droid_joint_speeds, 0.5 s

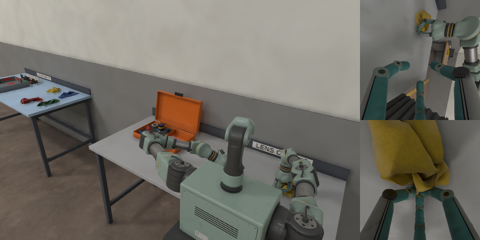R joints 84 -5 -117 29 -94 83 -13, 655 -41 13, 3 1 -100, -93 -35 -4, 2, tips 0 -12 144, 8 3 142, -7 3 142. L joints 78 67 -94 122 -85 25 -6, 470 148 160, 35 -79 -50, 61 -21 77, 50, tips 0 33 146, 29 -16 147, -29 -16 147. Torso joints 369. Base. Camera -548 -226 966, 72 54 -43, 60 -80 1

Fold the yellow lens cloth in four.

[0.15, 0.14, 0.01, 0.37, -0.03, -0.04, 0.22, 1.00, 0.000, 0.002, 0.000, 0.000, 0.000, 0.000, 0.000, 0.000, 0.000, 0.00, 0.00, 0.00, 0.01, 0.00, 0.00, 0.00, 0.65, 0.000, 0.000, 0.000, 0.000, 0.000, 0.000, 0.000, 0.000, 0.000, 0.000, 0.000, 0.000, 0.000]
